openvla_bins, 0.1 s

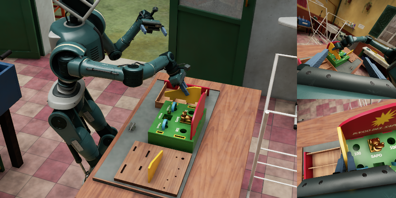R 196 -33 1909, 52 79 34, -31 54 -78, 7. L 37 -362 2062, 27 60 -75, -93 -3 -36, 110. Base. Camera 2034, 0 -82 -57

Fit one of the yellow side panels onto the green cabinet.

130 132 130 128 128 128 0 128 128 128 128 128 128 255 128 128 128
